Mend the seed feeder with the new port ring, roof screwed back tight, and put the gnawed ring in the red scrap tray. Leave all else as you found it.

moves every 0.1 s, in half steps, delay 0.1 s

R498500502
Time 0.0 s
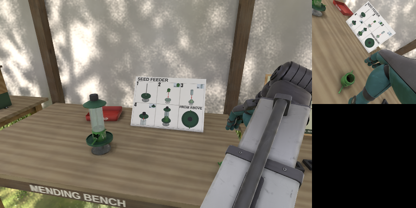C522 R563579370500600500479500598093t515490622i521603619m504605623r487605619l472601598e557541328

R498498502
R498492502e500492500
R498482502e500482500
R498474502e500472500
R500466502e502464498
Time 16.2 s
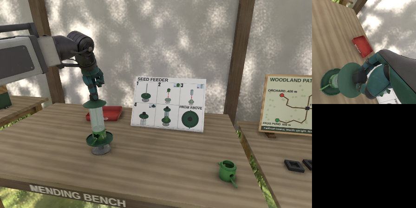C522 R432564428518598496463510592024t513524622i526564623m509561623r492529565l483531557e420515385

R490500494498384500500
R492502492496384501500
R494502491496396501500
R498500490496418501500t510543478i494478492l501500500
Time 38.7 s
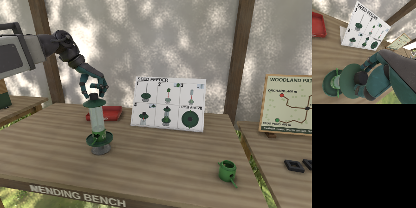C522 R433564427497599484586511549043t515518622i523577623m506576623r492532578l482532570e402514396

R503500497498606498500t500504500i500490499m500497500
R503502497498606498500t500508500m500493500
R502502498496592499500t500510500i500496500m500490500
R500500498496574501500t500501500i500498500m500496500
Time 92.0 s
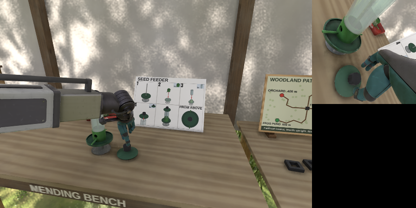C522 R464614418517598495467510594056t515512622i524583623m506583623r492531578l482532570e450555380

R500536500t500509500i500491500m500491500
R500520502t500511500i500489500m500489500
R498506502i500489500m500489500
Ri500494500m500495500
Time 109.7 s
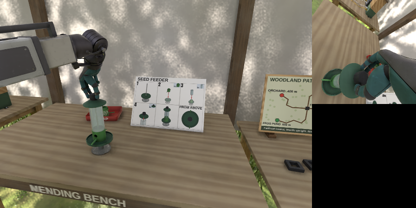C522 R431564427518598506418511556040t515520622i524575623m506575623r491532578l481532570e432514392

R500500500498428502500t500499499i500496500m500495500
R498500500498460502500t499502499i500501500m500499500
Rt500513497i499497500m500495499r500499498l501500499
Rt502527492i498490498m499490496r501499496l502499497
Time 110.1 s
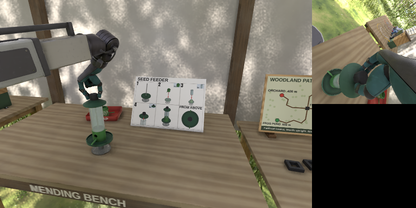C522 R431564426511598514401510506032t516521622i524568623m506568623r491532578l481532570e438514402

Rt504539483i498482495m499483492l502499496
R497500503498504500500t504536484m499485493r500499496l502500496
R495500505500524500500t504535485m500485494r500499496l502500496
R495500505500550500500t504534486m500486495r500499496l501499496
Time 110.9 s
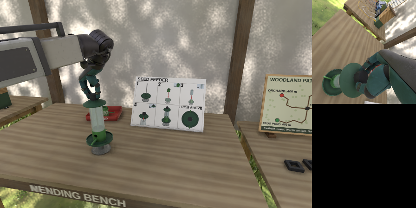C522 R431564427516599505418510556026t514525622i524566622m506565622r492530570l484530561e433514393

R500500508502612498500t503520494i498493499m500494498r500499496
R500500508502612500500t503518495i499494499m500495498r500500496
R502500508502610500500t503515496i499495499m500496499r500500496l501501499
R503500505502610498500t503514496i499497499m500497499
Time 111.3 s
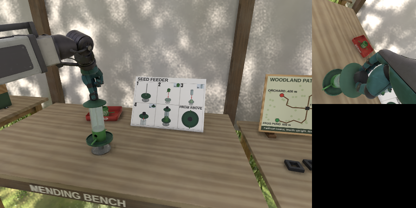C522 R432564427513599490495511599027t514524622i524566623m506565622r492529566l483530558e415515385

R503500505500612498500r500500497
R503500503500610498500t504516496i499495499m500495499
R505500503499610496500t504520494i499492498m500493498l500500501
R504500501499610496500t504524492i499490498m500491497
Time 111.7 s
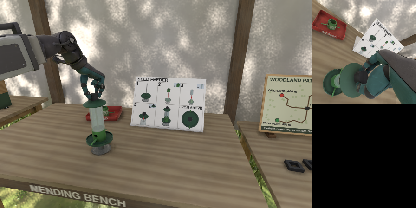C522 R432564427503598483561512578027t514524622i523567623m506566622r492529564l483531556e406515390

R504502501500612498500
R504502499500612498500t504523493
R503500497498610498500t504522493
R503502497498608500500t503521493i498491498m500492497
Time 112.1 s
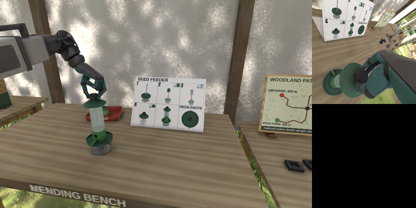C522 R432564426490599486599511508026t515525622i524566623m506566622r492529564l483531557e401514405

R502502498498592500500t502519494m500493498
R502500498496568501500t502514496i499494499m500495498
R502502500496536501500t501505499i500498500m500498500r500500499l501500500
R502502500498508500500t501500500i501500500m500501500r500500499l501500500
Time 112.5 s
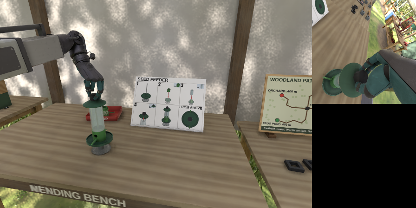C522 R432564426483598494583511445026t516525622i524567623m506565622r492529564l483531557e406514418

R500500502500488500500t501500500i500501500r499500500l500500501
R500500502500474500500t500500499i500501500m500501500r499500500l500500501
R501502504500450500500i500502500m500501500r499500500
R499502506500426500500t499498500i500503500m500503500r501500500
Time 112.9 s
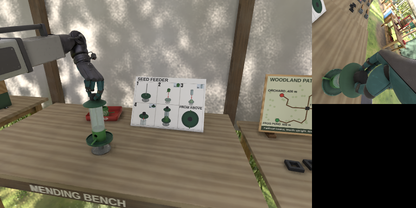C522 R433564426484598492588511454030t516522622i524568623m506567623r492528565l483531557e405514415

R497500507500404500500t499495500i500507500m500508500r500500503l500500504
R497498505500390500500t499494500i499508500m500509500r500501506l500500505
R495500505502384500500t499497500l500501509
R493500506502382500500t499500500l500501506
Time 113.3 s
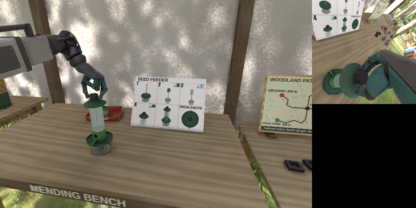C522 R433564426491598483598512514041t515518622i524574623m506573623r492529568l482531560e402514405

R493500504502382500500r500501503
R495500503502382502500t500501500r499501503l500501502
R494500501502384502500l500501502
R496500501502384502500r499501503l500501502
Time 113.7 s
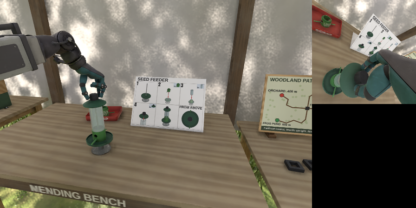C522 R432564427506598482552512585044t515518622i523577623m506576623r492530573l482532565e406515389

R496500501502382502500r500501503l500501502
R496500499503382503500r500501503
R496500499503382503500l500500502
R498500498500382502500t500502500i500497500m500499500l500500503
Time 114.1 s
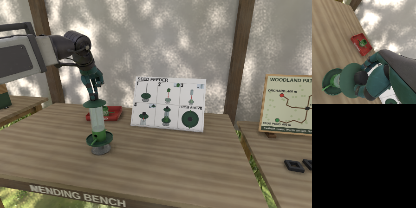C522 R431564427517598494468512594044t515518622i523577623m506577623r491531577l482533567e421515385

R498500498498382502500t500505500i500494500m500495500
R500500498498386502500t500509500m500492500
R500500498499404504500t500505500i500494500m500496500
R500500500498428502500t500499500i500494500m500496500
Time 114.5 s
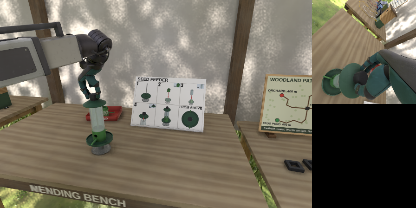C522 R431564427516598509408511537036t515521622i523572623m506572623r491532578l482533570e434514396

R498500500498460502500t500504499i500497500m500499500
Rt501518495i499493498m500493498r500499497l501499499
R498500502498498500500t503532488i498487496m500486495r500499496l501499496
Rt505541481i498481494m499482492r500499496l502499496
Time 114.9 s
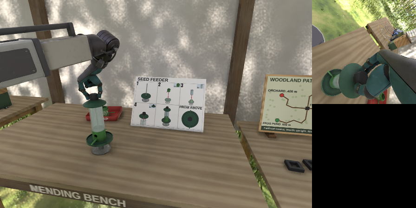C522 R431564426510598514401510504030t515522622i523567623m506568622r491532578l482532570e438514403

R497500503498504500500r500499496l502500496
R495500503500524500500t505540481i498480494m499484493r500499496l502500496
R495500505500552500500t505538482i497481494m500485494r500499496l501499496
R495500505500580500500t504534485i497483495m500488495r500499496l501499496
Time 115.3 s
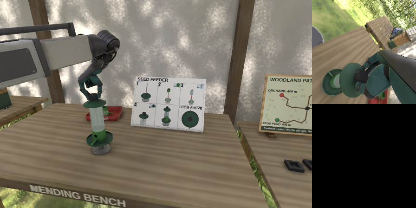C522 R431564426511599513401510511025t515525622i524566622m505564621r491530573l483532564e438514402

R495500507500600500500t504530488i498487496m500490496r500499496l500499496
R496500509500610500500t503525491i499489497m500492497r500499496
R498500509500612498500t503522493i499491498m501494498r500499496l500500498
R500500508502610498500t503520494m501495499r500500496l500501498
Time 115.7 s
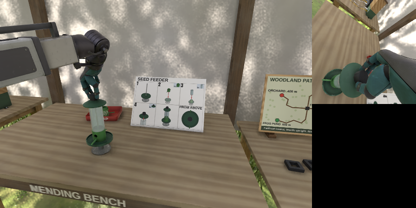C522 R431564427516599501430511571026t515525622i524566622m505564621r492529569l483530559e430515390

R499500506502610498500t503519494i498492498m500496498r500500496
R501500506502612500500m500496499r500500496
R501500506502612498500m500495498
R503500505502610498500t504524492i498489498m500492498
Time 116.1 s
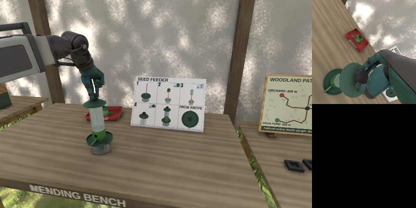C522 R432564427511599487515511598027t514524622i524566622m506565622r492529565l483531557e411515386

R503500503500610498500t505528489i498486496m500490496
R505500503500610498500t505530488m500489496
R504500501500610498500t505528489i498486496m500490496
R504500501500612498500t505527490i498487497
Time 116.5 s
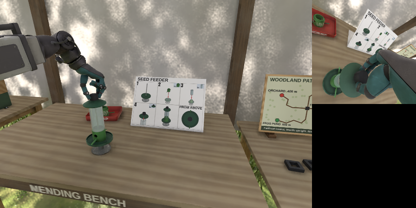C522 R432564427500598482576512564026t515525622i524566622m506565622r492528565l483531556e404515393

R504500499498612498500
R504500499498612498500t504525491i498488497m499492497
R502502498498608498500t503523492m500493497
R502500498498592500500t503522493i498489497m500494498
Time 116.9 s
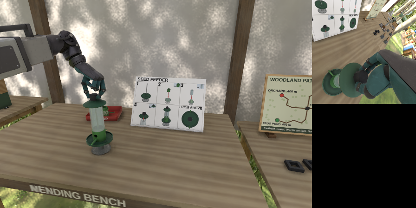C522 R432564426487599489597511479026t516525622i524566623m506565622r492528565l483531556e403515413

R502500498498568500500t502516495i499492498m500496498
R502500500498538500500t501506499i500497500m500498500r500500499
R502500500498510500500t501500500i500501500m499500500r499500500
R502500502498488500500t501500500m500501500r499500500
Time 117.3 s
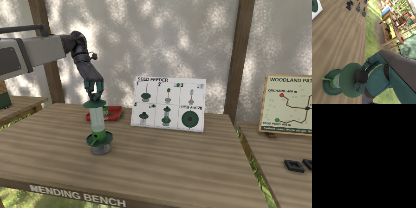C522 R432564426483598495580511442028t515523622i524567623m506565622r492528565l483531556e407514419

R501500504500474500500t500500499i500501500r500500499
R499500504500450500500i500502500m500502500r500500499
R499500504500426500500t500498499i500503500m500503500
R497500507500406500500t500495500i500507500m500507501r500500503l500499504
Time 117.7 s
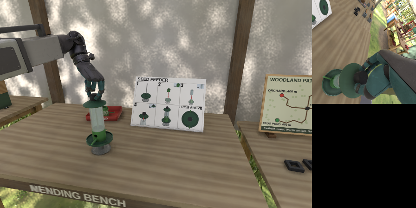C522 R433564426485598490594511467031t516521622i524568623m506567622r492528565l483531556e403514413

R495500507500390500500t500495500i500507500m500508501r500501506l499500505
R495500505502384500500t500497500i500506500m500507501l500500506
R495500503502382500500t499500500l500501509
R495500503502384500500r500502507l500501509
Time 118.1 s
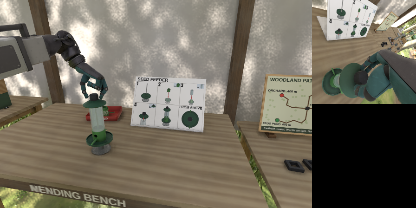C522 R433564427495598482593512535043t516517622i524575623m506575623r492529570l482531561e402515400

R495500503502384502500
R493500504502382502500t500501500r500501503
R494500501502384502500r500501501l500501502
R496500499502384502500
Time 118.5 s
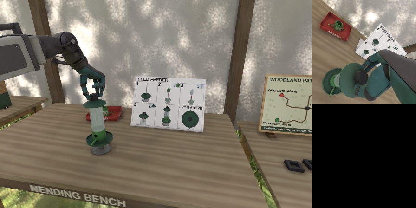C522 R432564427512598485523512597043t515518622i524577623m506576623r492531577l482532569e413515385

R496500499503382503500
R496500499501382504500
R498502498500384502500t500501500i500499500m501498500
R498502498500382502500t500505500i500495500m501495500
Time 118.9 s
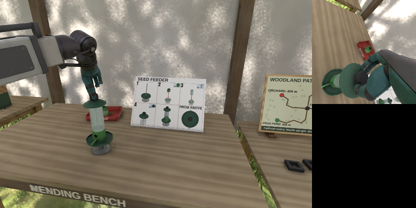C522 R431564427518598498449511586043t515518622i524577623m506576623r492532578l482532570e424515387

R498500498498386502500t500508500i500492500
R500500498498404502500t500509500m500495500
R500500500498428502500t500498500m500495500
R498500502497460503500t499500500i499500500m500499500
